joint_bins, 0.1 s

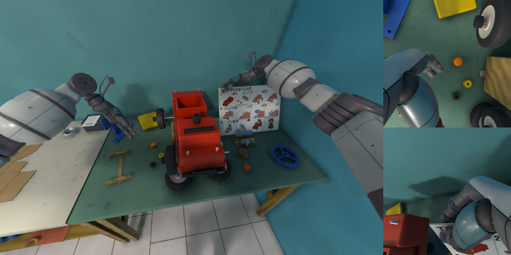R joints 105 42 -69 47 116 -73 30, 934 -325 1055, -28 82 -50, 87 0 -49, 0, tips 21 47 152, 33 65 154, 8 65 153. L joints 88 48 -53 89 96 -99 74, 700 209 999, -61 -62 -50, -51 -17 84, 119, tips 21 28 143, 30 -144 144, 5 -144 145. Torso joints 448. Base. Head -9 41. Camera 215 -12 1412, 74 -11 -66, -15 -99 0

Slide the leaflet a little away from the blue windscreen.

128 128 128 128 127 132 132 0 128 128 128 128 128 128 128 128 128 128 128 128 128 128 128 128 255 128 128 128 128 128 128 128 128 128 128 128 128 128 128 128
